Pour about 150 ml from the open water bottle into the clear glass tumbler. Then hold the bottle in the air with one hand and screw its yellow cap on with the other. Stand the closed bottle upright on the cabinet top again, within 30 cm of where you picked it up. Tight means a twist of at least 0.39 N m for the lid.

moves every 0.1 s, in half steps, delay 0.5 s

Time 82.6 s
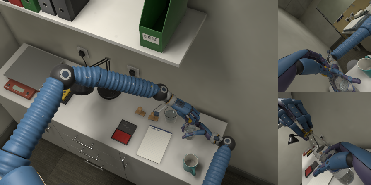C557 R543894436402516492491499600031t515514647i523565641m506555640r490567637e538887310 L548865439535592484418538542019t515470645i523441640m505431643r489438637e402769449

L497494500501502498500
hold
Lt492479497i499506498r501504499
R497498498502496497500 L499496502500504500500
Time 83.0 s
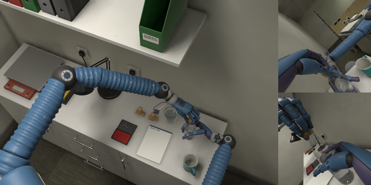C557 R544894436402516486486499599031t515514647i523565641m506555640r490567637e539886313 L548865439533592481421538548018t516469645i522441640m506432643r489438637e404770448

R497496498502492497500 L500496503502514501500
R495496496502488497500 L499494504503518500500e519530495
R495496496
L498496503t490479496r501502499
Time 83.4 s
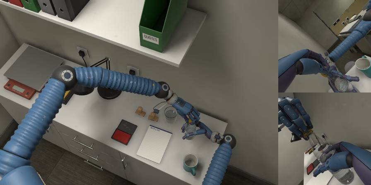C557 R544893436402516486485499599031t515514647i523565641m506555640r490567637e539885313 L548865439533592481421538548017t516469645i523441640m507432642r489438637e404771448

hold
hold
R495496496502492497500 L499494502500512500500
R497496498502486497500 L500494503500520500500t489480496i499505498r502504499
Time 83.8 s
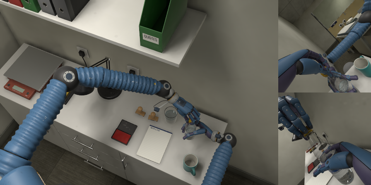C557 R544894435403516481481499598031t515514647i523565641m506555640r490567637e540884316 L548865439531593479425538555017t517468646i522441640m507432642r488439637e406773448

R497496498502482497500 L502494504500524500500e531542489
R497498498502482497500 L500496503502524501500
L498494503503516500500t487481496i500503499r502503499e523536493
L497492500501508498500t486475494i499511499m499522493r502504499
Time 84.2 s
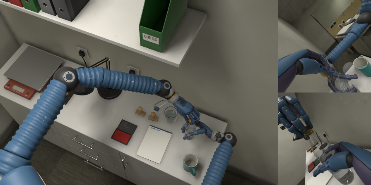C557 R544894435403516481481499598031t515514647i523565641m506555640r490567637e540884316 L548865439531593479425538555017t517468645i522441640m507432642r488439637e406773448

Lt485475494
Lt485474493i499510498m499524492
Lt485473493i499509497m499525491r503504499
hold
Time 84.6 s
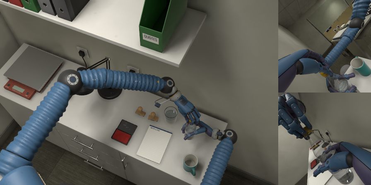C557 R545894435405516472471499596031t515514647i523565641m506555640r490567637e541881321 L548865440527593475433537565013t519465645i522442640m507432642r488439636e410777447

Lt486472493m499526490
hold
hold
Lt485471493i499508498m499526489
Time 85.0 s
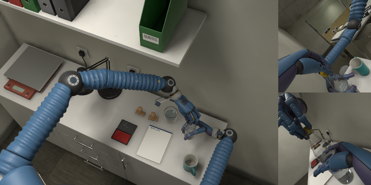C557 R545893435406516471470499596031t515514647i523565641m506555640r490567637e541880322 L548865439527593474435537566010t519464645i522446641m507433644r487440636e409779447

hold
hold
Lt485471492m498528488
hold
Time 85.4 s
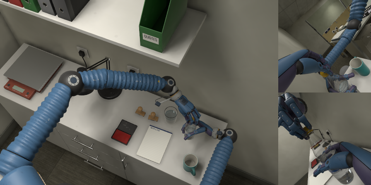C557 R545894435406516471470499595031t515514647i523565641m506555640r490567637e541880322 L548865439527593474435537566009t519464645i523447641m507434644r487440636e410779447

Li499504498m499528487r503504499
hold
hold
hold
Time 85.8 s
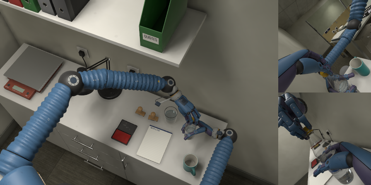C557 R545894435406516471470499595031t515514647i523565641m506555640r490567637e541880322 L548865439527593474435537566007t519464645i523449641m507434645r487440636e409779447

Lt485470492i499504499m497529487
hold
hold
Lm500530486r504505499
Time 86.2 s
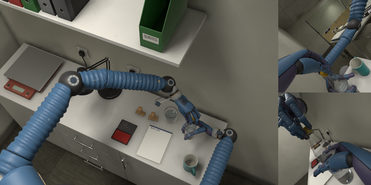C557 R545894435406516471470499595031t515514647i523565641m506555640r490567637e541880322 L548865439527593474435537566007t519464644i523450641m508434645r487439636e409779447

Lt503467493i497513493m502521492r502506498
hold
hold
hold
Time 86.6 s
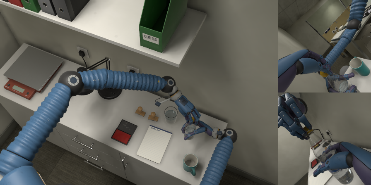C557 R545893435406516471470499595031t516514647i523565641m506555640r490567637e541880322 L548865439527593474435537566005t515464644i523451641m504436645r488436638e410779447

hold
hold
hold
hold
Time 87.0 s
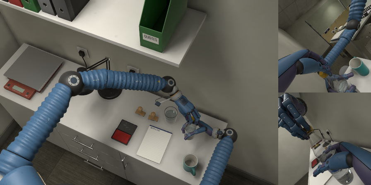C557 R545893435406516470469499595031t516514647i523565641m506555640r490567637e541880322 L548865439526593474436537567003t517463644i522453640m506437646r488436638e410779447

hold
hold
hold
hold
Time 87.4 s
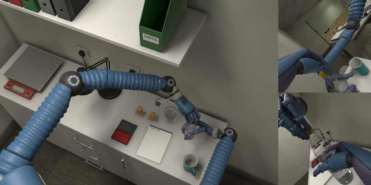C557 R545893435406516470469499595031t516514647i523565641m506555640r490567637e541880323 L548865439526593474436537567003t517463644i522453640m506437646r488436638e410779447

Lm500516493
Lt500478496i499506496m500515494r501503499
Lt498503501i501490501m500501497r501496499
Lt497525500i502479502m499492498r501491500
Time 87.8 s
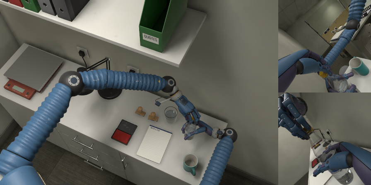C557 R545893435406516470469499595031t516514647i523565641m506555640r490567637e541880323 L548865439526593474436537567003t517462644i522453640m506437646r488436638e410779447

Lt496529499i501481502m499491498r501490500
Lt496530497i500483501m499490497
Lt498515498
Lt500503500m500498499
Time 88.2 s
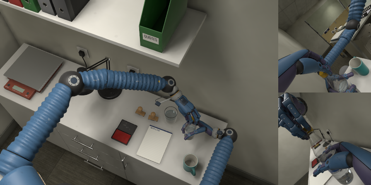C557 R545893435406516470469499595031t515514647i523565641m506555640r490567637e541880323 L548865439526593474436537567003t518462644i522452640m507437646r488436638e410779447

Lt500498500m501501500
hold
Lm500501500
hold
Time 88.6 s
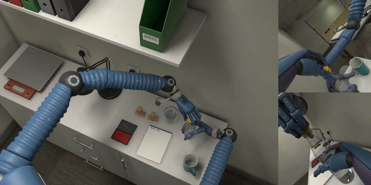C557 R544894434406517470469499595030t514514647i523564641m506555640r490567637e541880322 L548865440527593474436537567046t515490644i523431642m506427643r490426638e410779447

hold
hold
hold
hold
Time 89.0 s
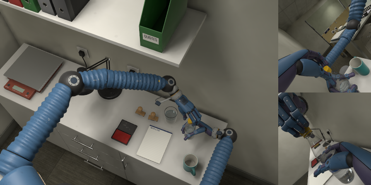C557 R544894434406517470469499595030t514514647i523564641m506555640r490567637e541880322 L548865440527593474436537567050t515491644i523426642m506426642r490425638e410779447

hold
hold
hold
hold
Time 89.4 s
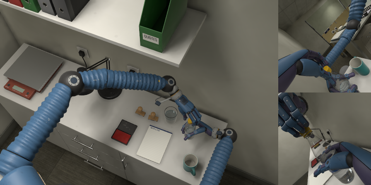C557 R544894434406517470469499595030t514514647i523564641m506555640r490567637e541880322 L548865440527593474436537567050t515491644i523426642m506426642r490425638e410779447

L497480498t500502500i500498500m500498500r500499500
L495464496t500506499i500494500m500495500r500495500
L489450494t500509499i500491500m500492500r500492500
R500494497 L480448490t500508499i500492500m500492500r500492500
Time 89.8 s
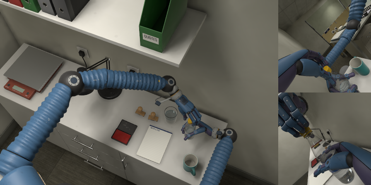C557 R544894434406517470469499595030t514514647i523564641m506555640r490567637e541880322 L548865440527593474436537567050t515491644i523426642m506426642r490425638e410779447

R511498493500506500500 L465452483m500495500
R525502487499512502500 L452462473
R536512480497518500500 L443472469
R539520479497522500500e509504469 L442482467
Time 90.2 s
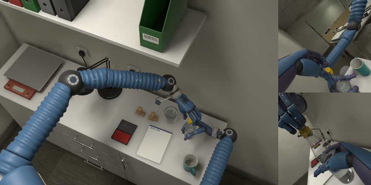C557 R544894434406517470469499595030t514514647i523564641m506555640r490567637e541880322 L548861439527593474436537567057t515494644i523422642m506422642r490422638e408775447

R533530480498524503500e505508468 L445490470
R525536484498522503500 L448494472
R513540490497516500500 L451498475
R505536494498510499500 L456498476
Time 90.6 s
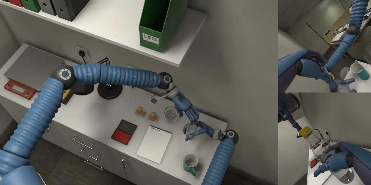C557 R547894433405516474473499596030t514514647i523564641m506555640r490567637e541881320 L542853436527593475436537567070t514501643i523416642m506416642r490416638e402768449

R500528497 L460498479
R498522499500502500500 L466498481
R498514499 L469498484
R498510499 L475498486
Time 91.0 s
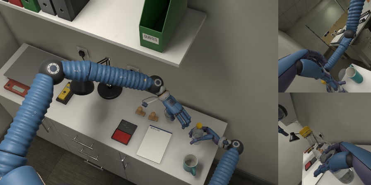C557 R555901430402514489489501599030t514514647i523564641m506555640r490567637e542883312 L531851430527593475436537567070t514501643i523416642m506416642r490416638e391763453

R498502499 L483498492
hold
hold
hold
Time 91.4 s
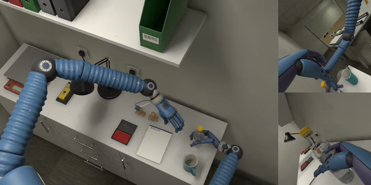C557 R556909430401513493494502600030t514514647i523564641m506555640r490567637e540885311 L523851426527593475436537567070t514501643i523416642m506416642r490416638e384761454

hold
hold
hold
L496498499
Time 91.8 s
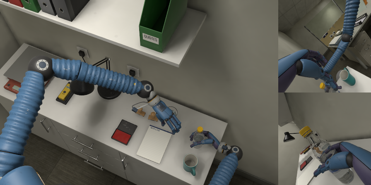C557 R556910430401514494494502600030t514514647i524564641m506555640r490567637e540885311 L520851424527593474436537567070t514501643i523416642m506416642r490416638e381760455

hold
hold
hold
hold
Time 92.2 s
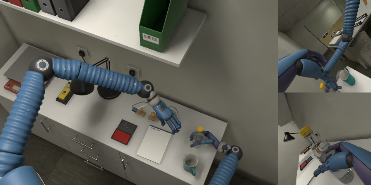C557 R556910430401514493494502600030t514514647i524564641m506555640r490567637e540885311 L520851424527593474436537567070t514501643i523416642m506416642r490416638e381760455

hold
hold
hold
hold
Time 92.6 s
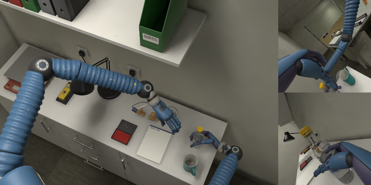C557 R556910430401514493494502600030t514514647i524564641m506555640r490567637e540885311 L519852424527593474436537567070t514501643i523416642m506416642r490416638e381760455

Rt502521500i498484496m500499499r499500500
R498496499t501499501i499504501m500511502r500509502
R500496500t501477498i500528502m500537503r500525501
R499496502t501468494i502534501m500543501r500530499
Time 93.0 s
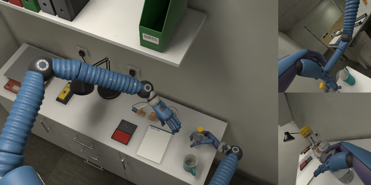C557 R556910430401514493494502600030t514514647i524564641m506555640r490567637e540885311 L519852424527593474436537567070t514501643i523416642m506416642r490416638e381760455

R498494503t501470493i500532499r500524499
R498494503t500485495i499514498r500512499
R499494504t500496499i498503500m500504500
R501494506i499499500
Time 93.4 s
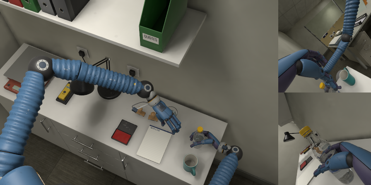C557 R556910430401514493494502600036t514513647i523568642m506561641r490572638e540885312 L519852424527593474436537567070t514501643i523416642m506416642r490416638e381760455

R508494506
R515494504
R524490506
R534486506
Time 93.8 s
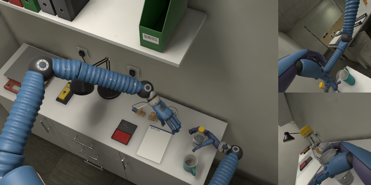C557 R556910431401514493494502600105t515481641i523602642m506600642r490601638e540884313 L519852424527593474436537567070t514501643i523416642m506416642r490416638e381760455

R544482506
R551478506
R556476506
R558474504
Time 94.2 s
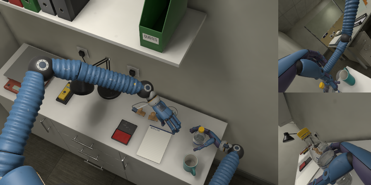C557 R558910432401514493494502600104t515482641i523601642m506601642r490601637e541883315 L519852424527593474436537567070t514501643i523416642m506416642r490416638e381760455

R554472502
R549474502
R543476500
R533478500
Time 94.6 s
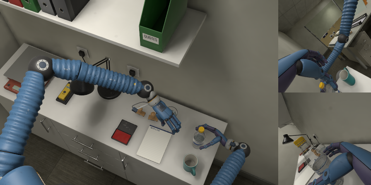C557 R568907434401513494494502600105t515481641i523601642m506601642r490601637e545876322 L520852424527593474436537567070t514501643i523416642m506416642r490416638e381760455

R515482497
hold
hold
hold
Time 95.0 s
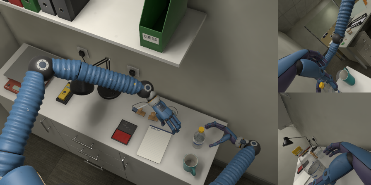C557 R580903435401513494494502600105t515481641i523601642m506601642r490601637e550863332 L520852424527593474436537567070t514501643i523416642m506416642r490416638e381760455

hold
hold
hold
hold
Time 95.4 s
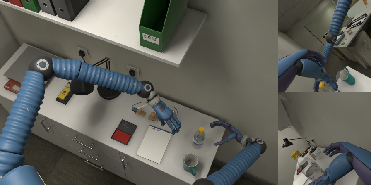C557 R586901435401513494494502600105t515481641i523601642m506601642r490601637e553849343 L519852424527593474436537567070t514501643i523416642m506416642r490416638e381760455

hold
hold
hold
hold
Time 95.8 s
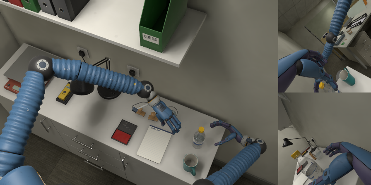C557 R586901435401514493494502600105t515481641i523601642m506601642r490601637e553850343 L520852424527593474436537567070t514501643i523416642m506416642r490416638e381760455

hold
hold
hold
hold
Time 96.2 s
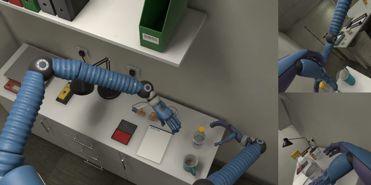C557 R586901435401514493494502600105t515481641i523601642m506601642r490601637e553850343 L519852424527593474436537567070t514501643i523416642m506416642r490416638e381760455

hold
hold
hold
hold
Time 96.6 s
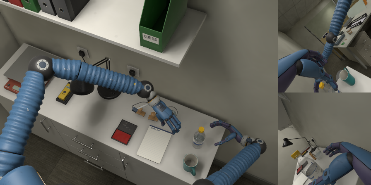C557 R586901435401514493494502600105t515481641i523601642m506601642r490601637e553850343 L520852424527593474436537567070t514501643i523416642m506416642r490416638e381760455

hold
hold
